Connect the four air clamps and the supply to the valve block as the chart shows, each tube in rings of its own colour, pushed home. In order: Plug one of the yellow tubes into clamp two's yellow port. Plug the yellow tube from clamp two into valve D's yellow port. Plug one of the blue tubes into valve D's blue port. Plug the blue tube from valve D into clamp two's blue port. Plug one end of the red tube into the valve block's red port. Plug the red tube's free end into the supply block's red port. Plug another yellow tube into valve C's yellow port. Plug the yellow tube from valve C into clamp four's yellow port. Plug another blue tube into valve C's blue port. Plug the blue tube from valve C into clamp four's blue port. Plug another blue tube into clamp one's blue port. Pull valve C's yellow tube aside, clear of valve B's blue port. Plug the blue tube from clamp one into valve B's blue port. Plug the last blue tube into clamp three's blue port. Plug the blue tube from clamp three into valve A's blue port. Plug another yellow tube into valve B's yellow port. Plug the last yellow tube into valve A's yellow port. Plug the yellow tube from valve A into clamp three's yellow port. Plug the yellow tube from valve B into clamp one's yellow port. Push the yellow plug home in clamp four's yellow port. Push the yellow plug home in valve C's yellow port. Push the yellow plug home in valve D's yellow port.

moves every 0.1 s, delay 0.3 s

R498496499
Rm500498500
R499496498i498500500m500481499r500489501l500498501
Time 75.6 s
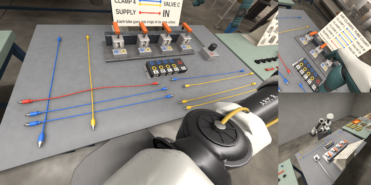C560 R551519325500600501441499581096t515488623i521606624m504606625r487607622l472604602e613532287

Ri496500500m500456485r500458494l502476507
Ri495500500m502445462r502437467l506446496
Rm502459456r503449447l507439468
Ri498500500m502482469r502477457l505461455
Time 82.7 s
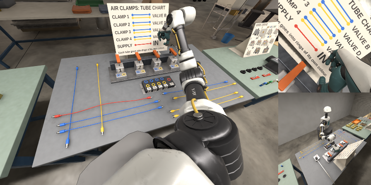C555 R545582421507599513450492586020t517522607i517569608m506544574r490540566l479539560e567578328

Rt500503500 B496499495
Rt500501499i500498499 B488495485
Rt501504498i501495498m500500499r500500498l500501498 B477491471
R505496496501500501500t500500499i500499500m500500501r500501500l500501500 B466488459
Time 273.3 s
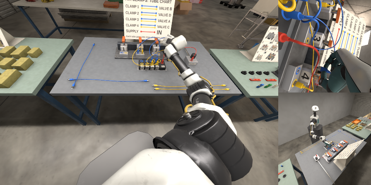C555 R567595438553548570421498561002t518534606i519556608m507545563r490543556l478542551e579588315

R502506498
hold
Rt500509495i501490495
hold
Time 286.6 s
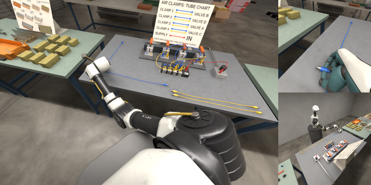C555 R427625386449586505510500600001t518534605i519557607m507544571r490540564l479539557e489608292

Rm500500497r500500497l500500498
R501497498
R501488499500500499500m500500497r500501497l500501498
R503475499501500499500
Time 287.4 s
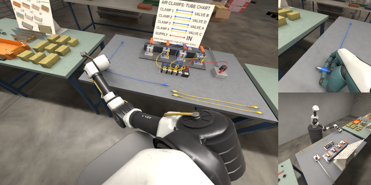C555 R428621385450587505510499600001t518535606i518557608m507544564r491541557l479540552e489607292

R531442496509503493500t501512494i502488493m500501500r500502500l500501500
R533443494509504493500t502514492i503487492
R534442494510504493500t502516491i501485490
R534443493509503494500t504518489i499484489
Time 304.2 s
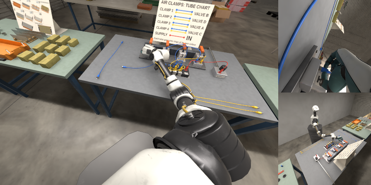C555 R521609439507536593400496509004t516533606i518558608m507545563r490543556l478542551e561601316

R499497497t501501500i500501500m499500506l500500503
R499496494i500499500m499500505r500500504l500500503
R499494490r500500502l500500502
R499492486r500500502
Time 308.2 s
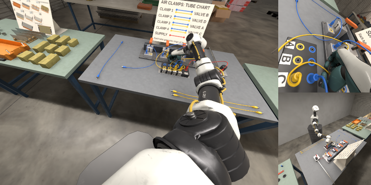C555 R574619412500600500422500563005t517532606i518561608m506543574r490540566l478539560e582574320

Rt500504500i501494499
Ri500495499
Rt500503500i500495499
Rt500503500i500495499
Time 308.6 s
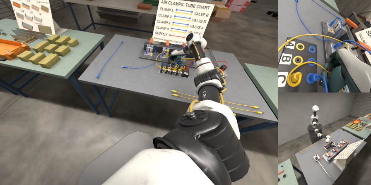C555 R574619412500600500422500563000t517535606i519555608m506543574r490540566l478539560e582574320

Rt500504500
Rt500500499i500499499
Rt502508495i502492494m500500499r500500499l500501499
R500497497t503516490i504485489m500500497r500500497l501500497
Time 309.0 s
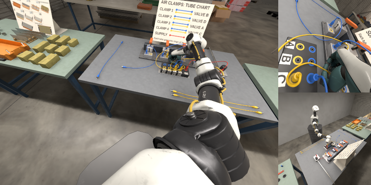C555 R574618412500600500422500563000t517537607i519552609m506543574r490540566l478539560e582574320

Rt503521486i504481485
Rt503520488m500500497r500500497l501501497
Ri504482487m500500497r500500497l501501497
Rt502518489m500500497
Rm500500497r500500497l500500498
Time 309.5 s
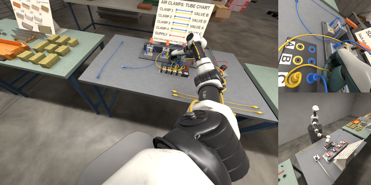C555 R574618412500600500422500563000t518539605i520550607m506543571r490540564l479539557e582574320

R499496497501501497500m500500497r500500497l500500498
R499493497501503493500m500500497l500500498
R499489496502505489500m500500497r500501497l500501498
R499487496503507486500m500501498
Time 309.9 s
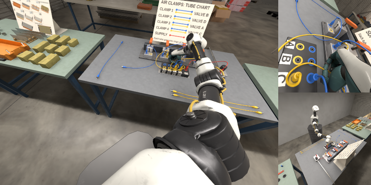C555 R574618412500600500422500563000t517541604i520549606m506543567r490540560l479540554e582574320

R498486496503507485500m500501498l500501499
R498485497503507484500r500501499l500501499
R498485497503507484500m500501499
R498486496503507483500r499501499
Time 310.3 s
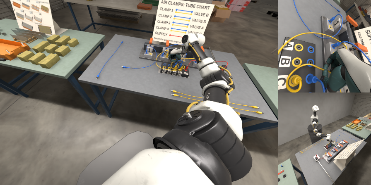C555 R575615412517598502428511569000t517541604i520549606m506544564r490541557l479541552e588572316

R499487495503507483500r499501499
R499486494503507483500
R499486494503507483500
R500486493503508483500r500501500
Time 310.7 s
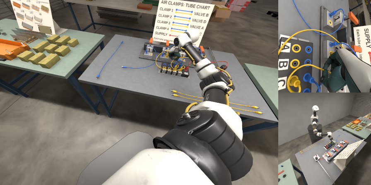C555 R575609411540592504440523576000t517541604i520549607m506545563r490542556l478542551e588573315

R500487493503508484500
R500486492503507483500
R500487491503507483500
R500487489503507483500
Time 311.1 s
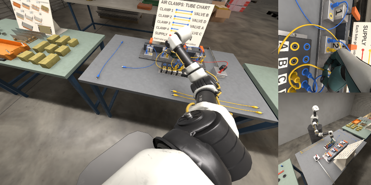C555 R576603409561580502456532584000t517541604i520549607m506545563r490543556l478542551e582581317

R500487487503507483500
R500487485503507483500
R500488481503508483500
R501490476502508483500
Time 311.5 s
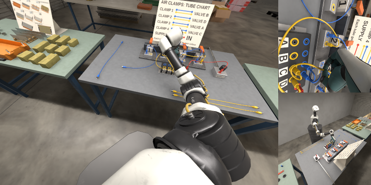C555 R577598406577563498472536589000t517541604i520549607m506545563r490543556l478542551e572590319

R501494471502506486500
R501500467501503491500
R501507466501502495500
R500515468
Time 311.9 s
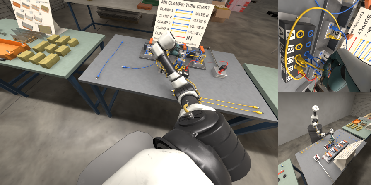C555 R577593397589544491491537593000t517541604i520549607m506545563r490543556l478542551e566596318

R499520472
R499522478
R498521484
R498518489
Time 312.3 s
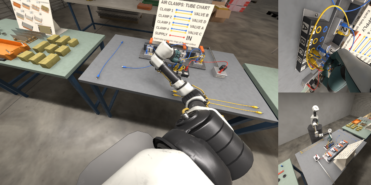C555 R578598384592539490495536593000t517541604i520549607m506545563r490543556l478542551e576598310

R498512493
R499505497
hold
hold
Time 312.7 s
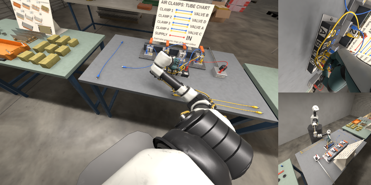C555 R577607378592539490495536593000t517541605i520549607m506545563r490543556l478542551e582599304

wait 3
R499498500
hold
R499498500
hold
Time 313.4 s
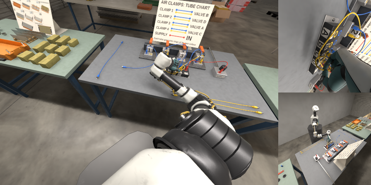C555 R577608378591539490495536593000t517541605i520549607m506545563r490543556l478542551e582600303

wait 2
Rt502510494i502491492m500500502r500499502l500499501
Rt501498501i499506499m500499504r500498506l500499503
Rt501488502i498516501m500497508r500498505l501497506
Rt501487501i498517501m500499509r500499507l501498507
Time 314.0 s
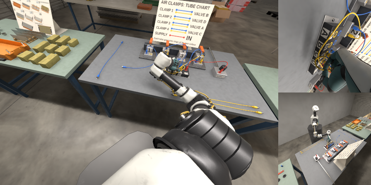C555 R577608379591539490495536593000t517541604i520549607m506545563r490543556l478542551e581600303

Rt500487502i498513501m500500506r500499505
Rt499495501i499505501m500501504r500499503
Ri500500501r500500502
R499498499i500499500r500500501
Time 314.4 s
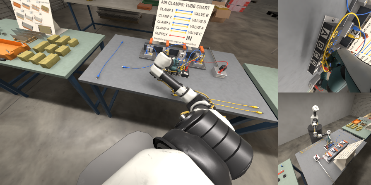C555 R577608379591539490495536593009t518530605i518565607m506543572r490541564l479539558e582600303

R496497500
R491495500
R486492500
R483490500
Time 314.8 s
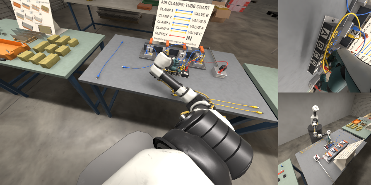C555 R577608379592539490495536593013t517527607i517567608m506543574r490540566l479539559e581600303

R481486498504500500500
R480481494510501500500
R477478489516501500500
R472477484520502502500
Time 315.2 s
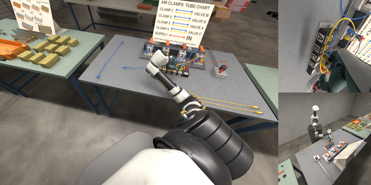C555 R571605379591539490495536593013t517527607i517567608m506543574r490540566l479539559e573605305

R467479478522504506500
R464481474524506510500
R461488473521506515500
R457495474518505520500i501496498
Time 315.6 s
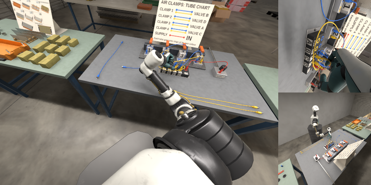C555 R561597375590543498497512599014t517527607i517568608m506543574r490540566l479539559e563612303

R451503479513503524500i501492497
R449511486508501526500
R451517496503499528500i500499500
R451520502501498529500i500501500
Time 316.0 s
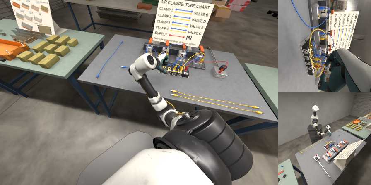C555 R544594364577564505507484599014t517527607i517567608m506543574r490540566l479539559e544621298

R449519507500497528500
R446518510500496528500
R445515515500495529500
R447513519500495529500
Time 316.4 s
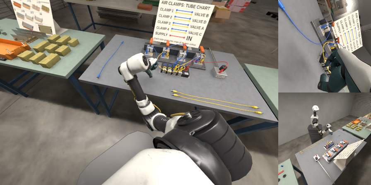C555 R523603364546588509512484598013t517527607i517566608m506543574r490540566l479539559e526623293

R451508524501496529500
R457505529501498529500
R468503534500499528500
R480503536500500525500
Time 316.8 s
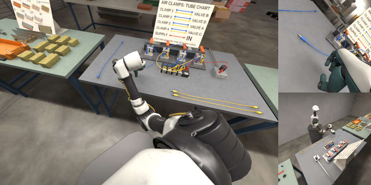C555 R499610371507599511511489599013t517527607i517567608m506543574r490540566l479539559e518622293

R492504536499501522500
R502506533499502519500
R509506528499503516500
R512506522499503513500
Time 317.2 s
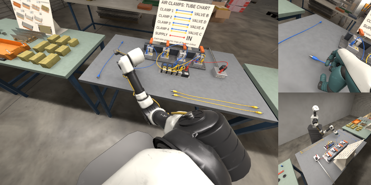C555 R485612386470595510513494599013t517527607i517567608m506543574r490540566l479539559e524619300

R509502512
hold
R501498499500500500500
hold
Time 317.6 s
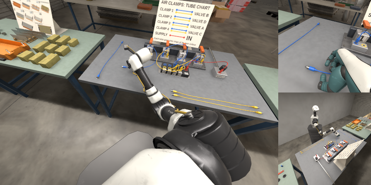C555 R487615397451587509517500599013t517527607i517567608m506543574r490540566l479539559e538616306

hold
hold
hold
hold
hold
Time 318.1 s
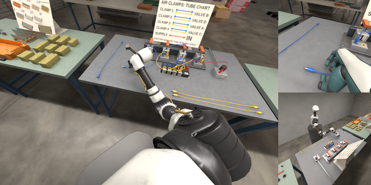C555 R488615397450586508517500599013t517527607i517567608m506543574r490540566l479539559e541615307

hold
R491501500
R481505502
R474509503
R475511503501501500500
R482514502
R490516500t501505500i501495500
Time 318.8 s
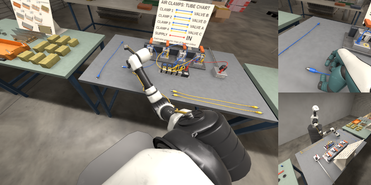C555 R484616398450586508517500599013t517527607i517567608m506543574r490540566l479539559e535616306

R497514499
R499510499i500495500
R500504499t500502500i500495500
Ri500495500
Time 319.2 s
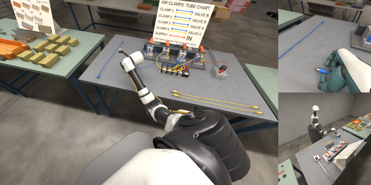C555 R477623399451586509518500598012t517528607i518566608m506543574r490540566l479539559e527617304

R500501499t499501500i500495500
Rt499501500i500501500
Rt500506497i501493497m500500498r500500499l500500499
Rt501514492i503487492m500500497r500500497l500500498
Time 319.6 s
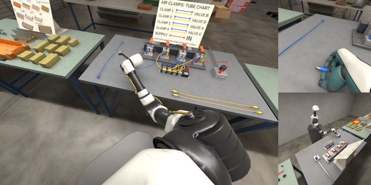C555 R476625399450586510518499598004t518532606i518559608m506543574r490540566l479539559e527618303

Rt502519489i504481488m500500497l501500497
Ri504483489m500500497r500500497
R499499498t502519490m500500497r500500497l501501497
R498492497i504483490m500500497r500500497
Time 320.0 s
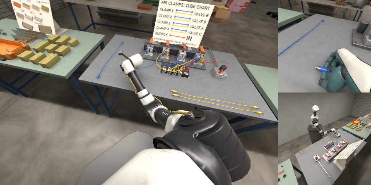C555 R476625400450586510518499598002t518534605i519557607m506543573r490540565l479539558e527618303

R496485494500498499500m500500497r500500497l500500498
R490479484501496495500t501517490i503484490m500500497r500501497l500500498
R485479471501494491500t501512493i503488493m500500497l500500498
R484482457502491486500t500509495i502491495m500500497r500501497l500501498
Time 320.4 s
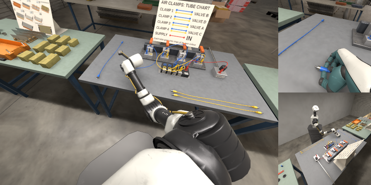C555 R476625399451586509518500598000t518535606i519557607m506544569r490540561l479540555e527618303

R491485449504490481500t500511494i502489494m500500497l500501498
R508481450505491477500t501513493i503488493m500501498r500501498
R525473457505494475500t502515491i503486491l500501499
R540467470506497475500t502517490i503484490m500501499r499501499
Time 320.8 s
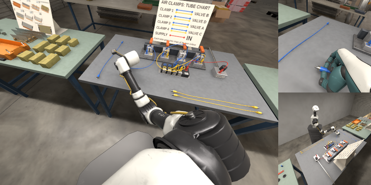C555 R472618388460592507509496599001t518534606i519557607m507544565r490541558l479540552e518619299

R548466481506500477500t502519489i504483489r499502499l500501500
R552465491507502478500
R553464497507502479500
R553464504507502478500
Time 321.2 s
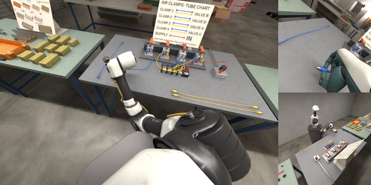C555 R482608372492599513498487599001t518534606i519556607m507545563r490542556l478541551e508621290

R553465510508502477500t502517490i504484490
R551469517508502477500t502518489i504484489
R550473523507501476500t501516491i503485491
R551481529504500474500t502518489i504484489
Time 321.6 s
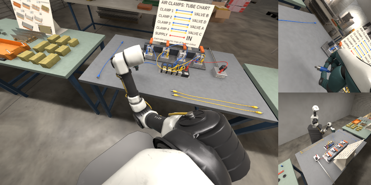C555 R505594371522595523495477597001t518535606i519556607m507545563r490543556l478542551e514619297

R551491531502499473500t502519489i504483489
R550504532499498474500
R549514532497498475500
R548521530495497477500
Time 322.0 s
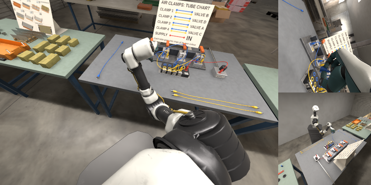C555 R527584381553579530488472595001t518534606i519556607m507545563r490543556l478542551e532615307

R545525526494496480500
R541526520494497483500
R535525515495497487500
R529523511496497490500
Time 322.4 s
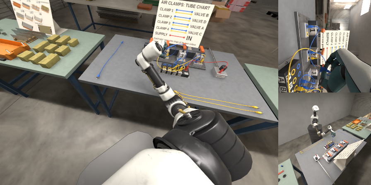C555 R549588394577557529476482596001t518535606i519557607m507545563r490543556l478542551e557610309

R523521507496498493500t501515491i503486491
R516518504497499495500t501512493i502488493
R509515502t501508496i502492496l500500499
R504508500500500499500
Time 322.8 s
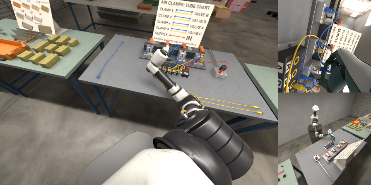C555 R564598402586542529470496595001t518535606i519557607m507545563r490543556l478542551e573605305

hold
Rl501500500
hold
hold
